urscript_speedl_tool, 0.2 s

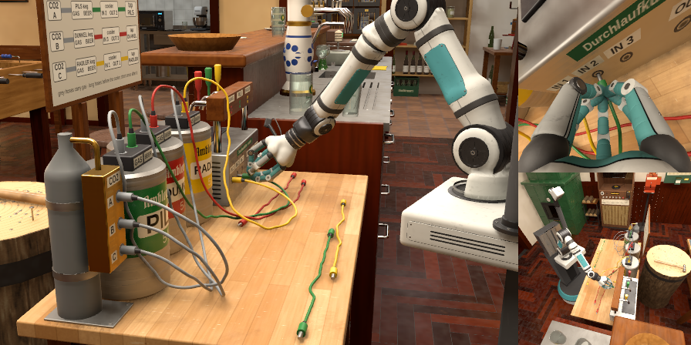R -19 470 1674, -74 66 16, 66 75 -7, 9, tips 0 -10 142, 9 -2 141, 10 9 144, -10 9 144, -8 -3 142. Base. Camera 547, 0 27 96, 100 0 0

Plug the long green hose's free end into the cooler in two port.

speedl(in_tool([0.004, 0.008, -0.012, 0.00, 0.00, 0.00]), a=5)
rq_move(255)
set_thumb([0.000, 0.000, 0.000])
set_index([0.000, 0.000, 0.000])
set_middle([0.000, 0.000, 0.000])
set_ring([0.000, 0.000, 0.000])
set_little([0.000, 0.000, 0.000])
set_base([0.002, 0.001, 0.00])
